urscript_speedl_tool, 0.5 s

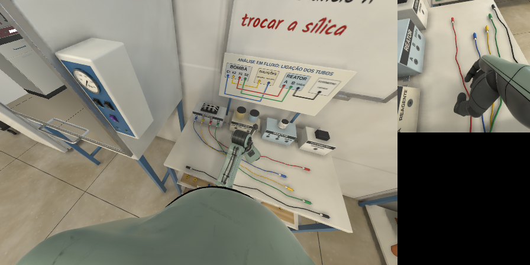R 301 706 421, 8 77 63, 64 45 -63, 20, tips 22 29 129, 22 84 131, 8 52 89, -14 48 80. Base. Camera 756, 0 79 62, 100 0 0

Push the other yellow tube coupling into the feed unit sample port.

speedl(in_tool([0.047, 0.214, -0.084, -0.59, 0.13, 0.25]), a=5)
rq_move(211)
set_thumb([0.000, 0.000, 0.000])
set_index([0.000, 0.000, 0.000])
set_middle([0.000, 0.000, 0.000])
set_ring([0.000, 0.000, 0.000])
set_base([0.000, 0.000, 0.000])
